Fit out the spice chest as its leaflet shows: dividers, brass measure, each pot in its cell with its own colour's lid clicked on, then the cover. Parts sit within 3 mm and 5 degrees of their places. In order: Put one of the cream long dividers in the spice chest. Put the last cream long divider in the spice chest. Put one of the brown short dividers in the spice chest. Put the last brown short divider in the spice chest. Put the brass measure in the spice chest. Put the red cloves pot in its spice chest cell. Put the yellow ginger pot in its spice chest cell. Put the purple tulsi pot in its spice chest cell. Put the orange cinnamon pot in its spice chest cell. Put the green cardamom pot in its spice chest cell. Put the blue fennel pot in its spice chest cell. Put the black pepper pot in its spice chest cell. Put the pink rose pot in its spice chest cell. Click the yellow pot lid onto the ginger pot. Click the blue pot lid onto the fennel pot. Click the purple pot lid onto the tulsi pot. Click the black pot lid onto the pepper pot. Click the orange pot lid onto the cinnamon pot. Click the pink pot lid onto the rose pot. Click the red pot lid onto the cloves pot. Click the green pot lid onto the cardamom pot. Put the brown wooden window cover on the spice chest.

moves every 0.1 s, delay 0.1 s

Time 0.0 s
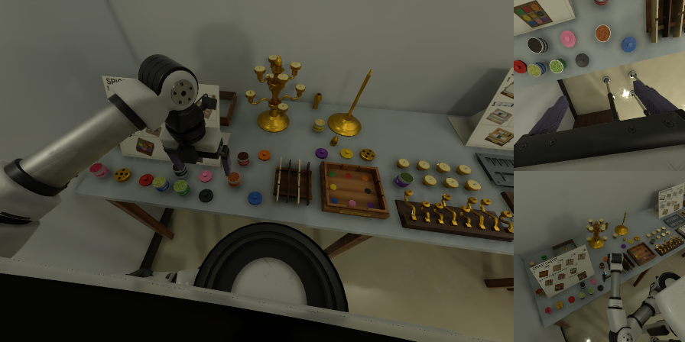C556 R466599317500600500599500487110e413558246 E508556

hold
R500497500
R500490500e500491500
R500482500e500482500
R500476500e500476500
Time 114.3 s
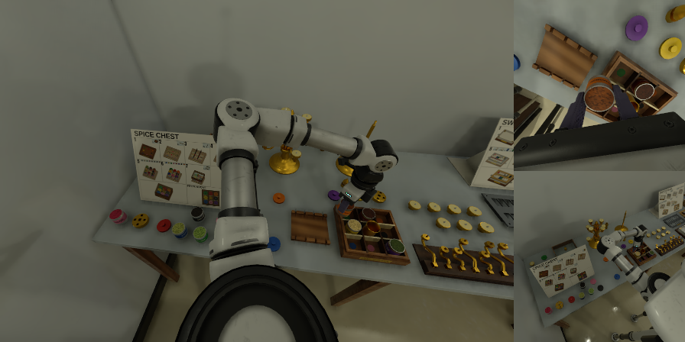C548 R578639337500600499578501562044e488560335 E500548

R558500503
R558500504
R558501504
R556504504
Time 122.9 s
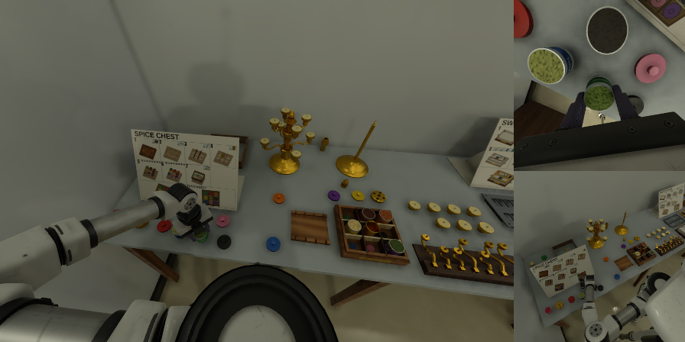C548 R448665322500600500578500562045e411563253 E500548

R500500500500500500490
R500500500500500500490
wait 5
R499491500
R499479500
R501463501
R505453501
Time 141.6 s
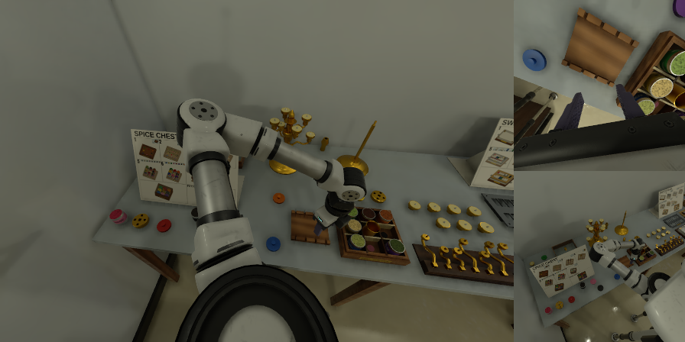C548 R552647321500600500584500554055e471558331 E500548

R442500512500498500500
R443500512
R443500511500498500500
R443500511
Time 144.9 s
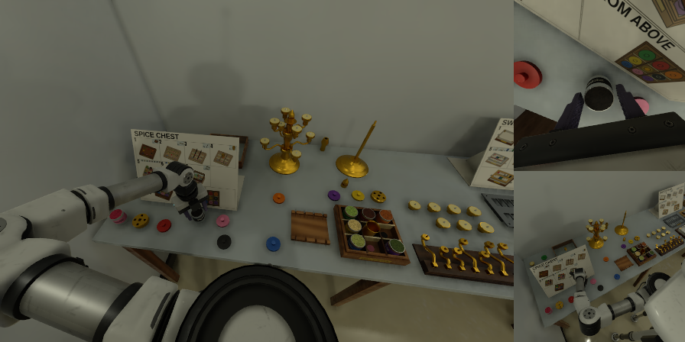C548 R441664343500600500578500562055e413563269 E500548

R500500500
hold
R500500500500500500460
R500500500500500500460
R500500500500500500460
R500500500500500500460
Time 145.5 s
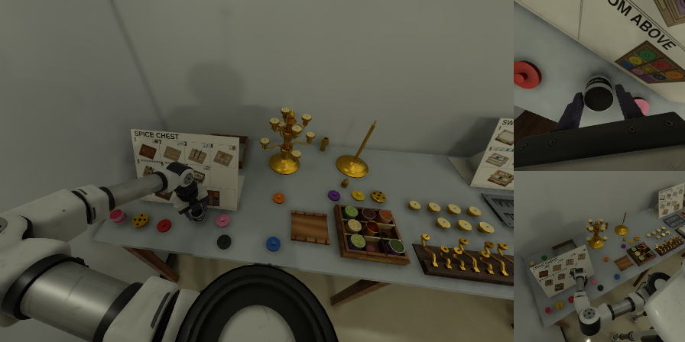C548 R441664343500600500578500562046e413563269 E500548

R500500500500500500490
R500500500500500500490
R500500500500500500490
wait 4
R500491500
R500480500
R501463500
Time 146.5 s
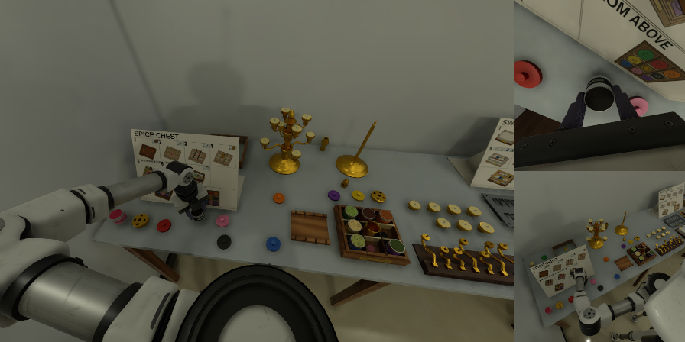C548 R441662342500600500578500562044e413562269 E500548

R505453500
R518451499
R533458497e504484498
R547472496e502498506
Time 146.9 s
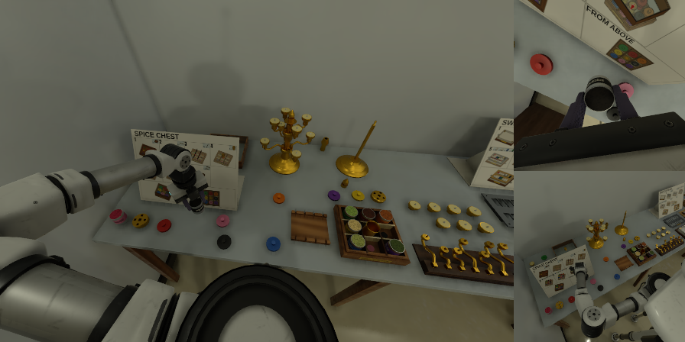C548 R446645342500600500578500562044e415552266 E500548

R554485495e503501515
R558494494
R560497494
R560499494
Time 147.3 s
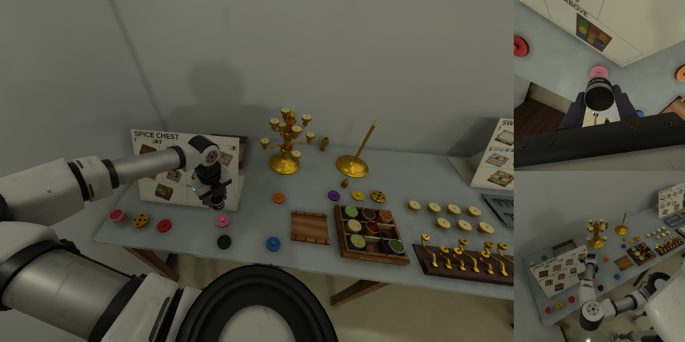C548 R467639340500600500578500562044e416551271 E500548

R560500494
R559500494
R559500493
R559500493
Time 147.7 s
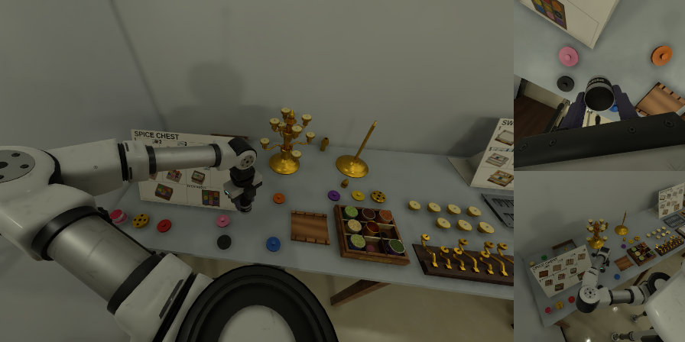C548 R491639338500600500578500562044e423549286 E500548

R560500494
R559499494
R559499494
R559500494
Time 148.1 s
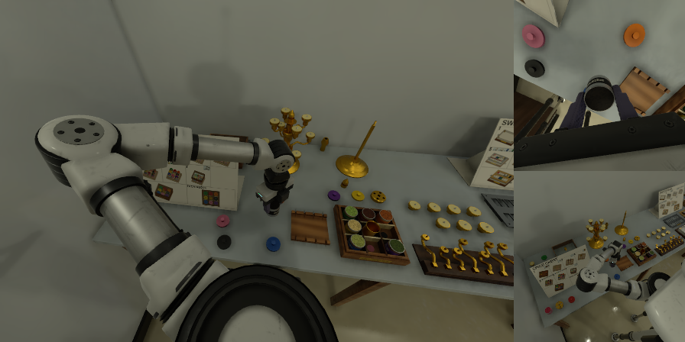C548 R515639335500600500578500562044e434550304 E500548

R559500494500500500500
R559500494
R559500494
R559500494
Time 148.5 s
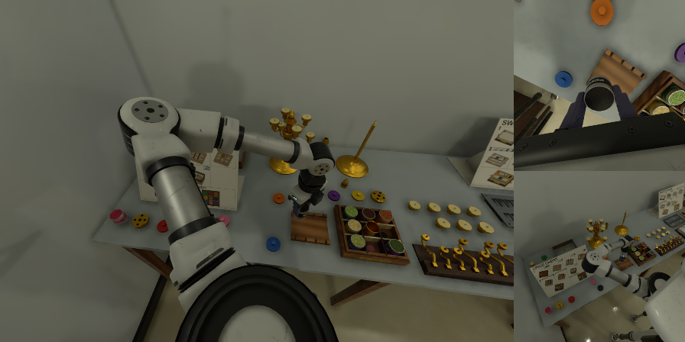C548 R539639333500600500578500562044e453551320 E500548

R559500494
R559500494
R559501494500500500500
R559501494
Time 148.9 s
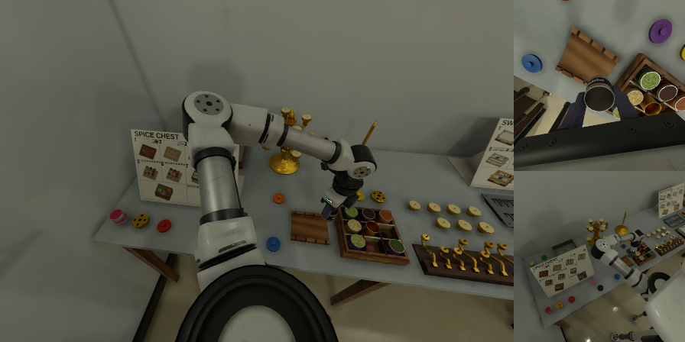C548 R563639331500600500578500562044e475554331 E500548

R559500494
R559500494
R559500495
R559501495501500500500
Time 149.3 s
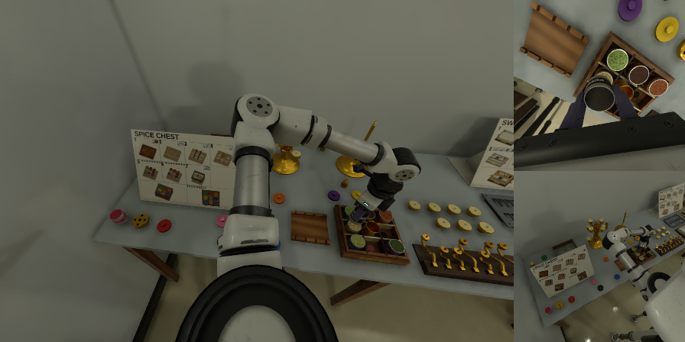C548 R587639329500600500578501562044e498557336 E500548

R558501495
R556503494
R551507495
R536513497
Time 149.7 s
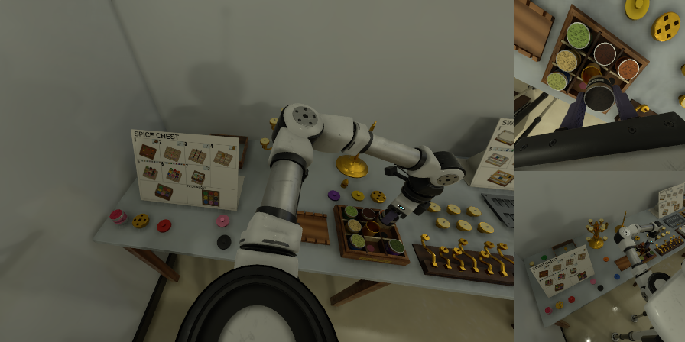C548 R610640326499600500578501562044e521562334 E500548

R518517499
R505512501
R500505500
hold
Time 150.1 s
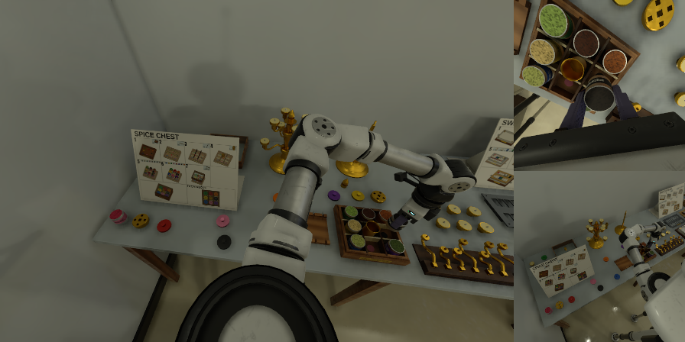C548 R618645326500600500578500562044e531566332 E500548

hold
hold
R501507499
R502514497
R502522496
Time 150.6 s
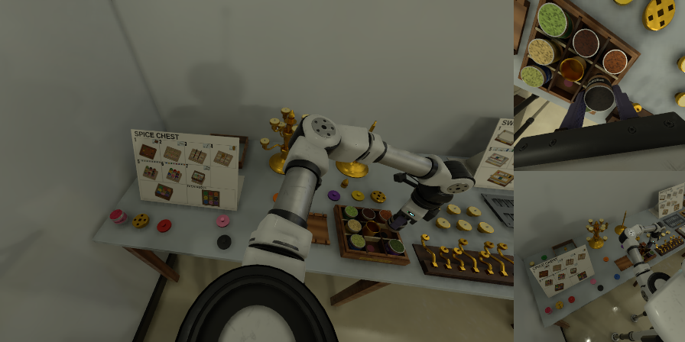C548 R618647326500600500578500562044e531567332 E500548

R501525498
R500527499
R500524500
R500518499
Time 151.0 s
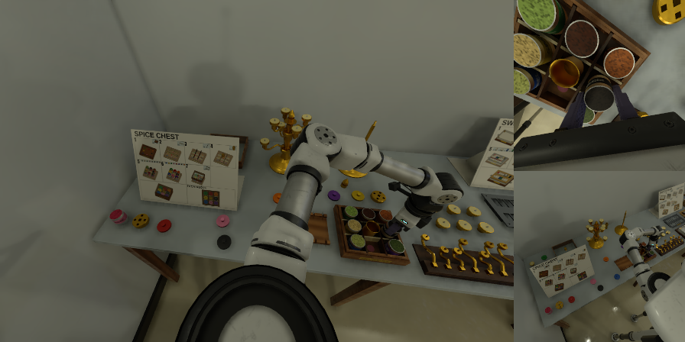C548 R618657325500600500578500562044e532572332 E500548

R499512499
R500506500
hold
R500500500
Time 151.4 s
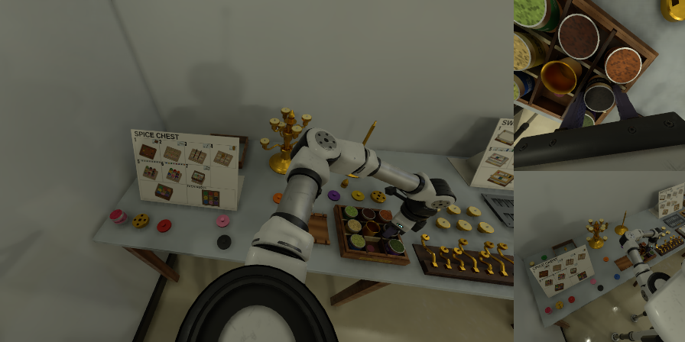C548 R618661325500600500578500562044e533575332 E500548

hold
hold
R500500500500500500511
hold
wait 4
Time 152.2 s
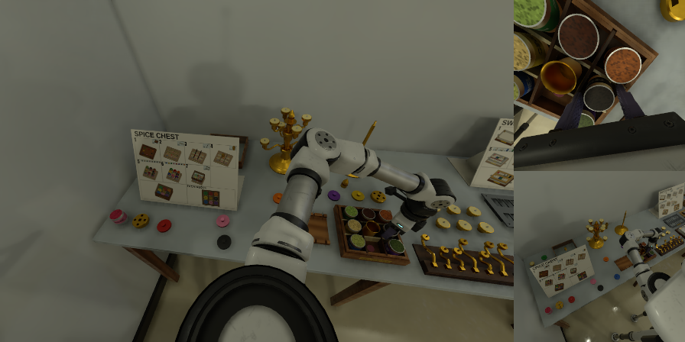C548 R618661325500600500578500562055e533575332 E500548

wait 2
R500490500
R498480500
R488468502e485477504
R474465503e472473507
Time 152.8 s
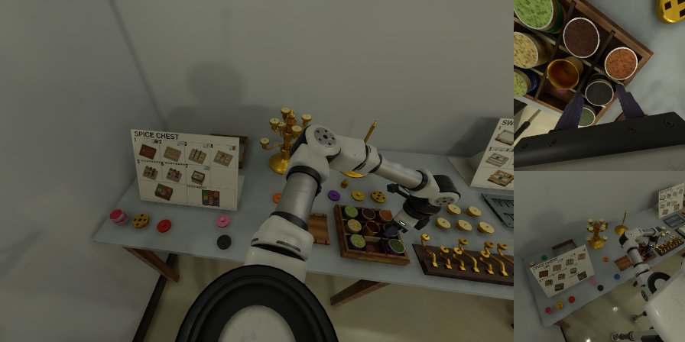C548 R618656325500600500578500562055e532573332 E500548

R458474503500499500500e458476510
R446488503e449482510
R439497503499498500500
R438499504499497500500
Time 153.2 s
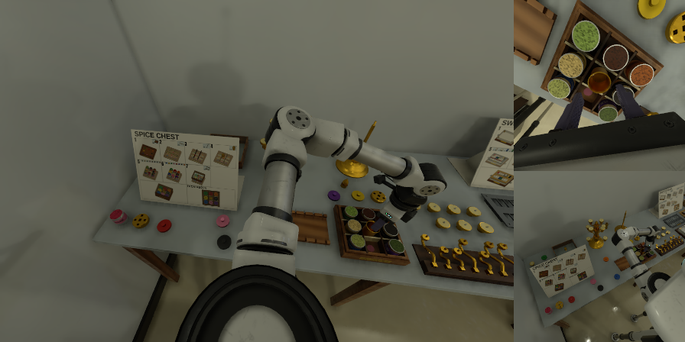C548 R600647326501600501578499563055e517564335 E500548

R439500504499497500500
R439500504499497501500
R439500503499497501500
R439499504500497500500
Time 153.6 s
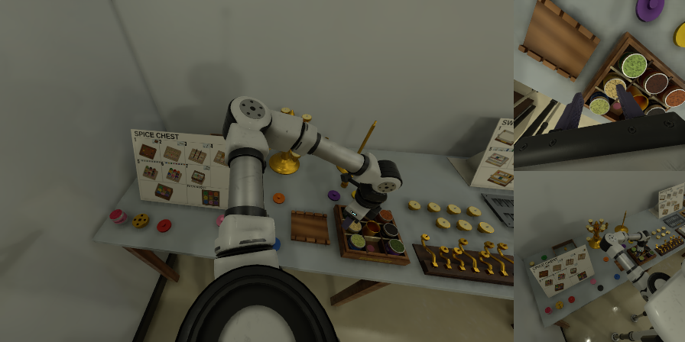C548 R575647327500600500575500566055e494559336 E500548

R438500504500497500500
R439500504500497500500
R439500503499497501500
R439499504499497501500
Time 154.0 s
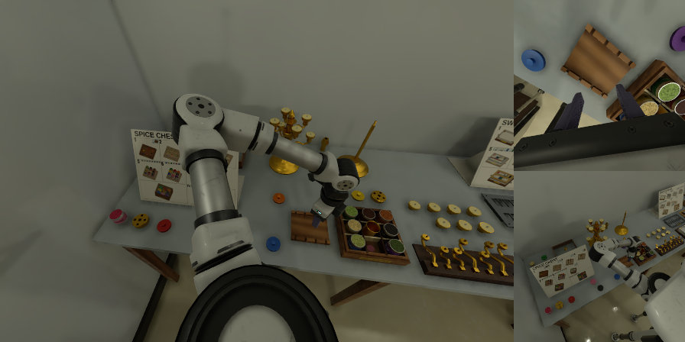C548 R550647329501600501572499569055e470555330 E500548

R439499504500497500500
R440500504500497500500
R440500504500497500500e444506459
R440500504500497500500e446510455
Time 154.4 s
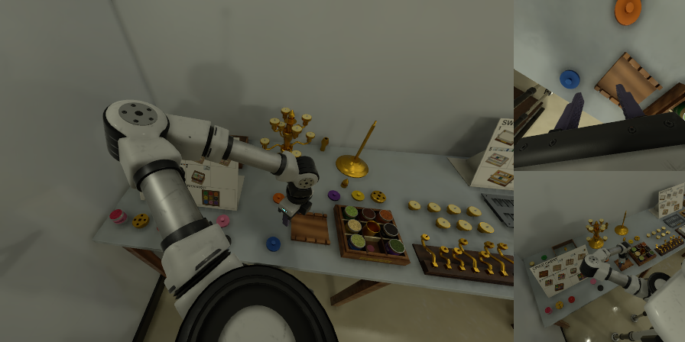C548 R526647330500600500569500572055e448551317 E500548

R439500504500497500500e454503452
R439500504500497501500e462495451
R439500504500496501500
R439501505
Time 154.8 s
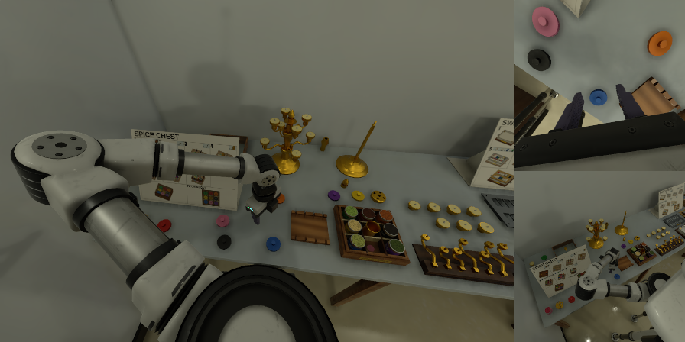C548 R501647331500600500566500575055e429552298 E500548

R438501505500497500500
R439500505500497500500
R439500504500496501500
R439500504500497501500
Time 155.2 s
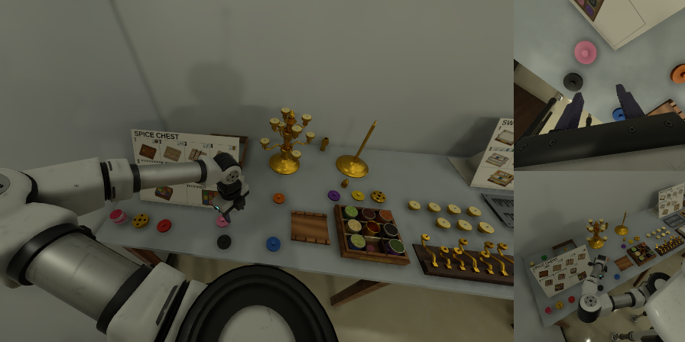C548 R476647333501600500563499578055e419551278 E500548

R439501504500497501500
R439501505500497500500
R439501504500497500500
R438500504500497500500
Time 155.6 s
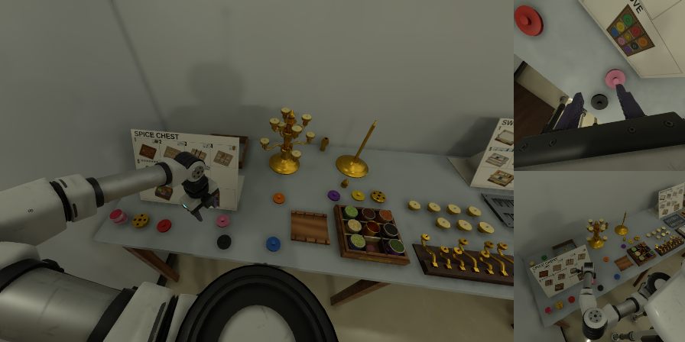C548 R452647334500600500560500580055e415551263 E500548

R438500504500497501500
R439501504500497501500
R439501504500497501500
R439501504500496500500
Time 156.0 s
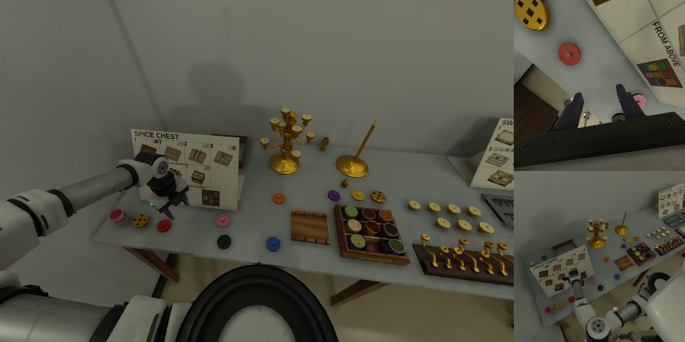C548 R427647336500600500556500583055e413553255 E500548

R438501504500496500500
R438501504500497501500
R439501504500497501500
R439501505500497501500
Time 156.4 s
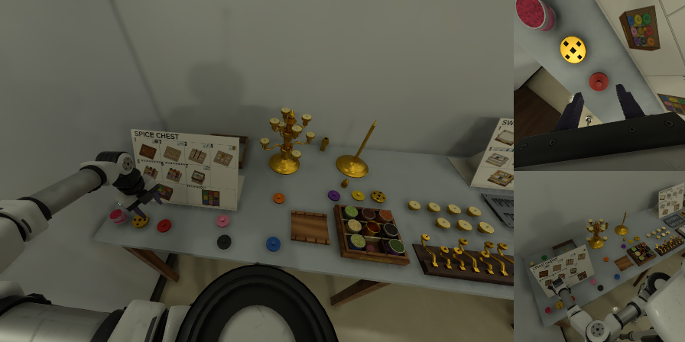C548 R402647337500600500552500585055e411558253 E500548

R439501504
R439501505500498501500
R440502505
R446505504
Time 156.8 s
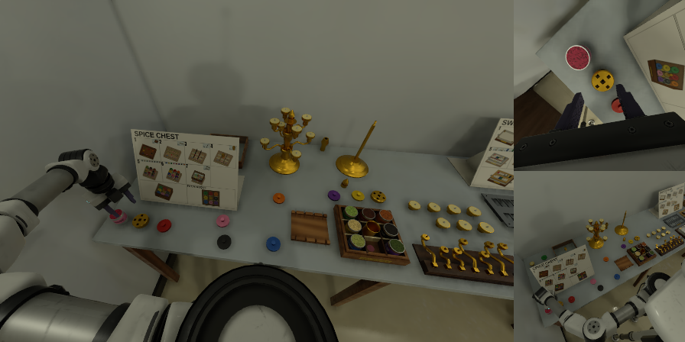C548 R378647338501600500549499587055e411565257 E500548

R462511503500499501500
R480516502
R494513502
hold
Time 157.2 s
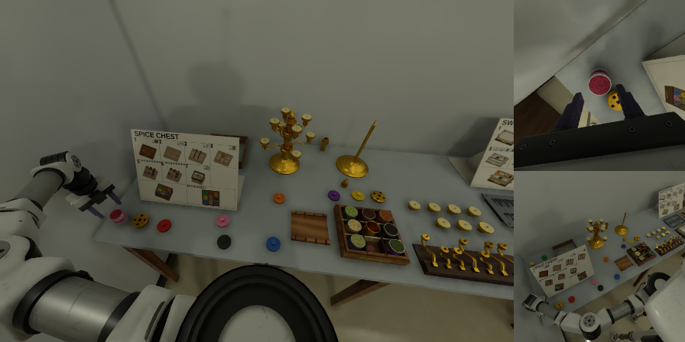C548 R364652339501600500548499588055e411572265 E500548

R500500501
hold
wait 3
R500500501
hold
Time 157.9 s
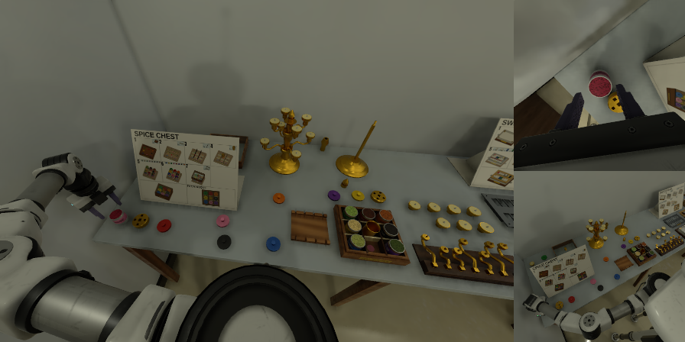C548 R364653339500600500548500588055e411573266 E500548

hold
hold
R501505500
R502512500
R502520500
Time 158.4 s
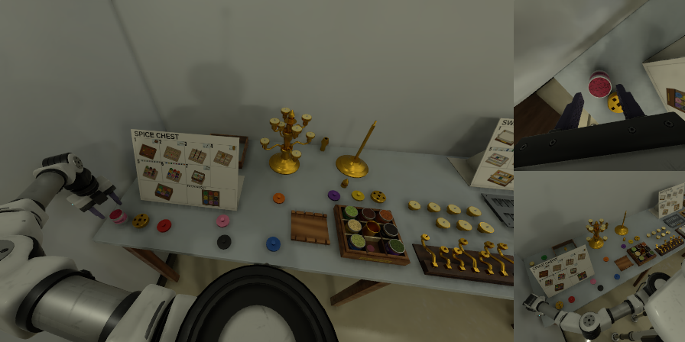C548 R364653340500600501548500588055e411573266 E500548

R501523500
R500522500
R500516500
R500509500
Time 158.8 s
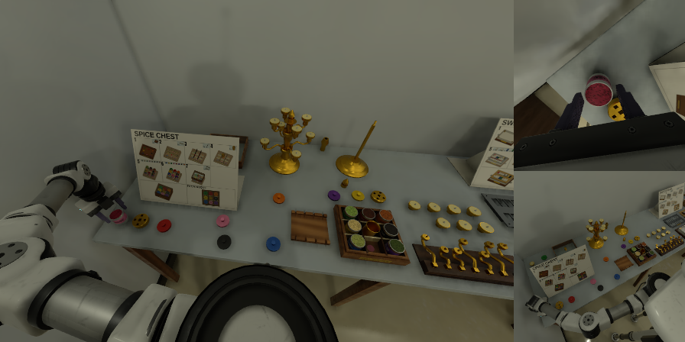C548 R364661340500600500548500588055e411578267 E500548

hold
hold
hold
R500500500499500500460
R500500500499500500460
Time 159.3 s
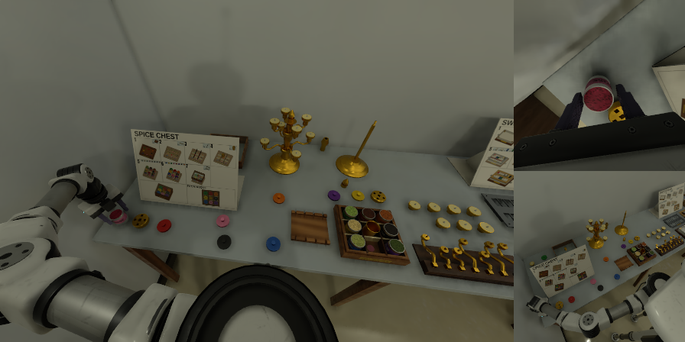C548 R364664340500600500548500588055e411580267 E500548

R500500500500500500460
hold
R500500500500500500460
R500500500500500500490
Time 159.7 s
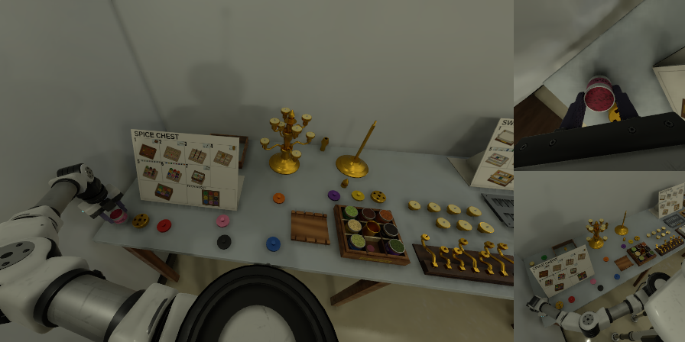C548 R364664340500600500548500588045e411580268 E500548

R500500500500500500490
R500500500500500500490
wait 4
R500491500
R500479500
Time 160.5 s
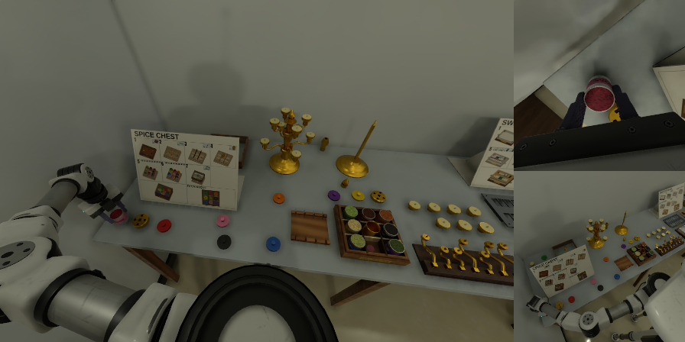C548 R364664340500600500548500588045e411580268 E500548

R501463500
R506454499
R519452498500501500500
R534459496
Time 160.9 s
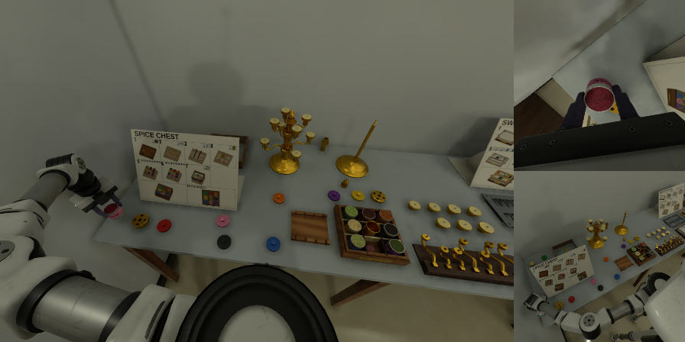C548 R365651339500600500548500588045e411572265 E500548

R548472494500502499500
R556485493500502499500
R560494493500503499500
R560498493500503499500
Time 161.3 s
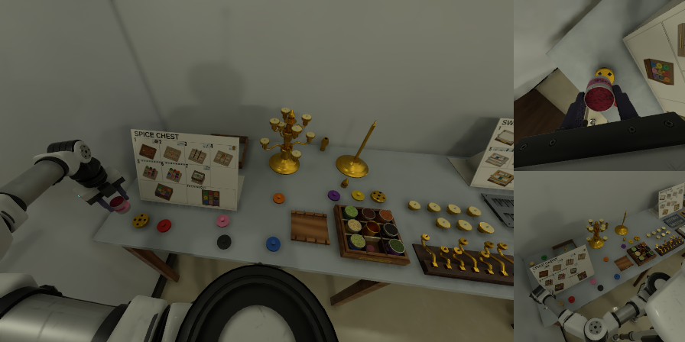C548 R382639338499600500550500586045e411560255 E500548

R560499493500503499500e504482488
R560500493500503499500e504483492
R561500493500503499500e504485495
R561500493500503499500e503490497
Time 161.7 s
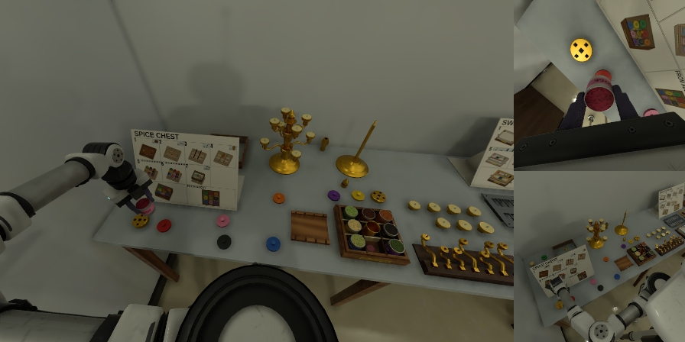C548 R406639335499600500554501584045e413553250 E500548

R561500493500503499500e499503497
R560499493500503499500e498506500
R560499494500503499500
R560499494500503499500
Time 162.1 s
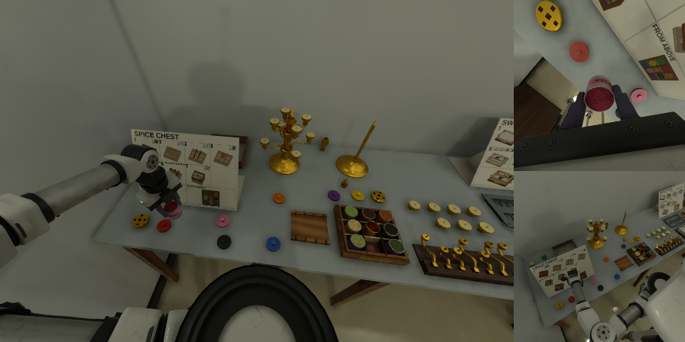C548 R430639332500600500557500582045e413552249 E500548

R560500493500503499500
R559500492500503499500e499510518
R559499493500504500500e498514523
R560499493
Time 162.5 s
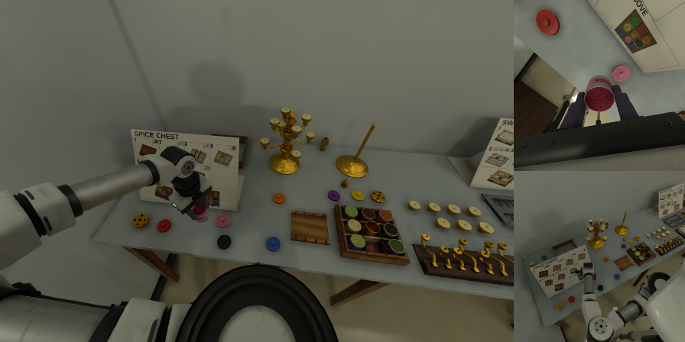C548 R454639329500600500561500579045e413551255 E500548

R560499493500503500500
R560500493500503499500
R559499493500504499500
R559500492500503499500
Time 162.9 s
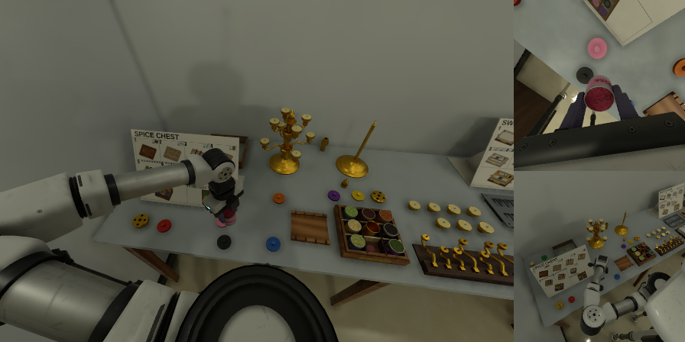C548 R478639327499600500564500577045e415553269 E500548

R559500492500503500500
R559500493500503500500
R559499493500504500500
R559499493500503499500
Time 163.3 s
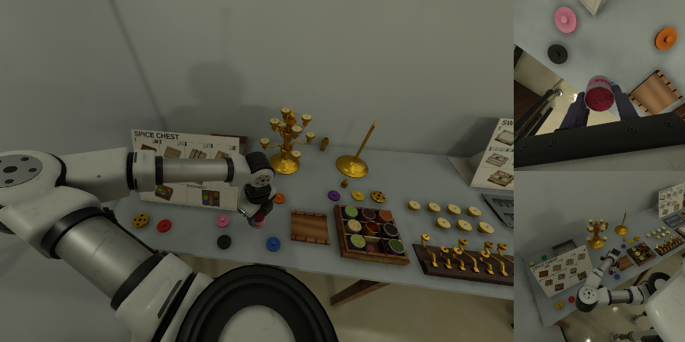C548 R502639324499600500567500574045e424553290 E500548

R559500492500503499500
R559500493499503500500
R559500493500504500500
R559500493500503500500
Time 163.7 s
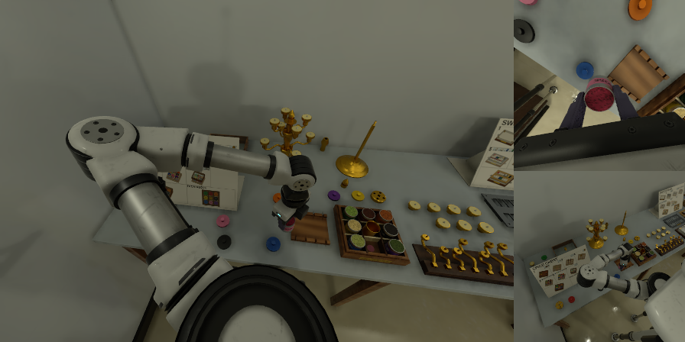C548 R526639321500600500571500571045e441554312 E500548

R558500492500503499500
R558500493500503499500
R559500493500503500500
R559501493500503500500
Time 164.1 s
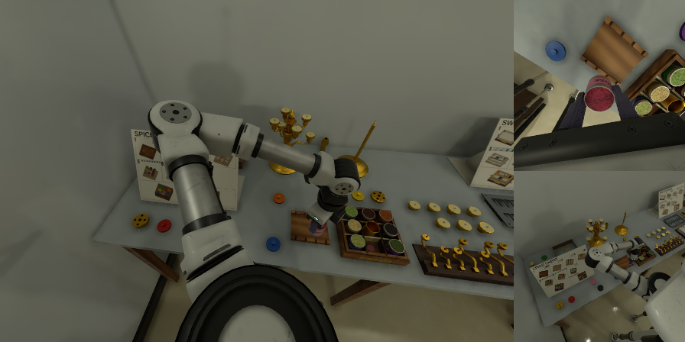C548 R550639319500600500574500568045e464556328 E500548

R559501493500503500500
R558501493500503499500
R559500493501503499500
R558501493501503500500
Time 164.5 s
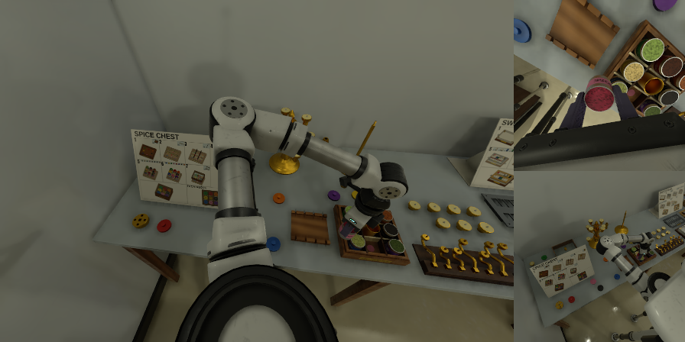C548 R574639316500600500576501565045e489559335 E500548

R557503494
R551507494
R535513496
R517517498500501499500
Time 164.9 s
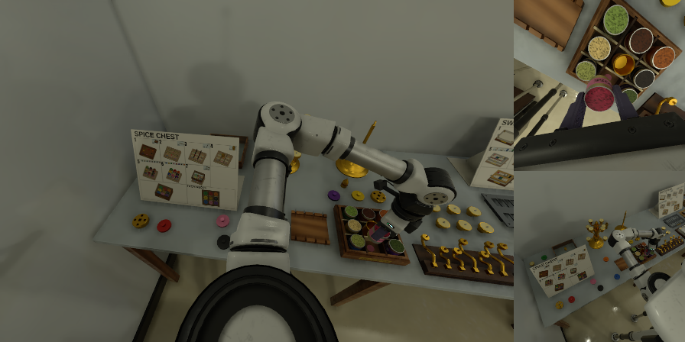C548 R596640313499600500578501563045e512562336 E500548

R504513500
hold
hold
hold
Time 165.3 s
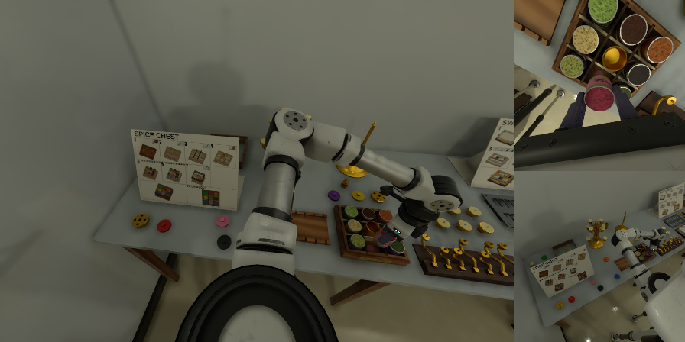C548 R601645313500600500579500562045e517565335 E500548

R500507501
R499515500
R499523500
R500525499
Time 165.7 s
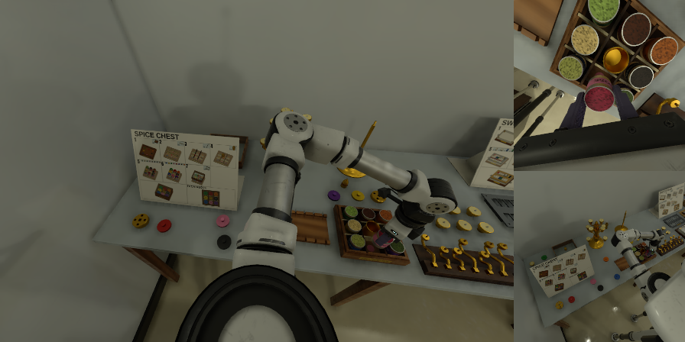C548 R601649313500600500579500562045e517567336 E500548

R500527500
R500525499
R499520500
R500513499
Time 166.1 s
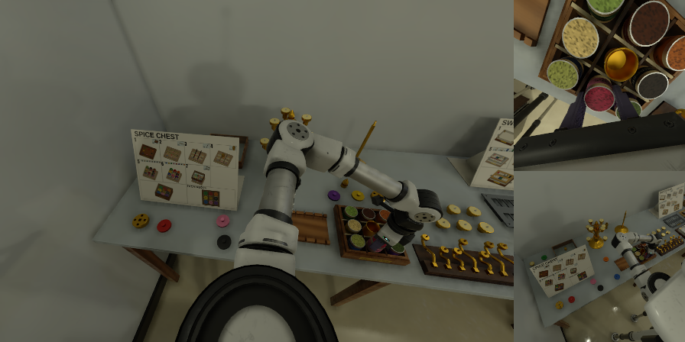C548 R601659313500600500578500562045e519573336 E500548

R500506500
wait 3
R500500500500500500511
hold
hold
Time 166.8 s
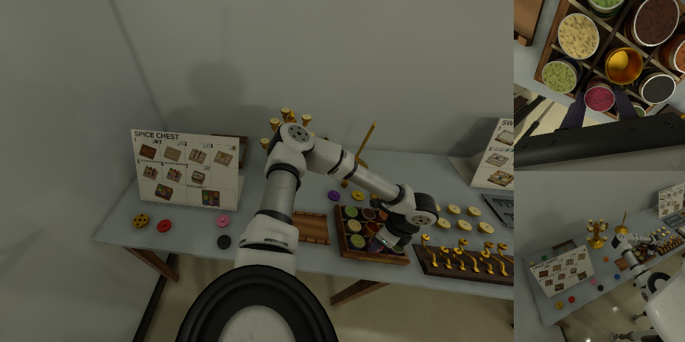C548 R601661313500600500578500562045e519574336 E500548

hold
hold
hold
R500492500500500500474
R500482502
